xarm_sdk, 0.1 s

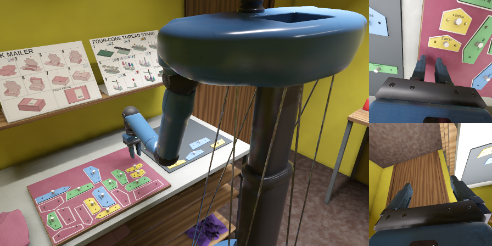R 341 -490 172, 57 0 -82, 0 100 0, 94. L 502 248 68, -2 0 -100, -13 99 1, 26. Base. Camera -618 621 846, 76 -45 -46, -52 -86 -2
right.set_servo_cartesian([340.7, -490.3, 172.5, -179.8, 34.5, -179.9])
right.set_gripper_position(850)
left.set_servo_cartesian([502.3, 248.1, 68.0, 179.6, -1.1, -172.3])
left.set_gripper_position(232)
base.move(0.0, 0.0, 0.0)

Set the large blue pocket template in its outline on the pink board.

right.set_servo_cartesian([340.8, -490.1, 172.6, -179.8, 34.5, -179.9])
left.set_servo_cartesian([493.1, 186.5, 67.0, 180.1, -0.2, -172.3])
base.move(0.0, -0.1, 0.0)
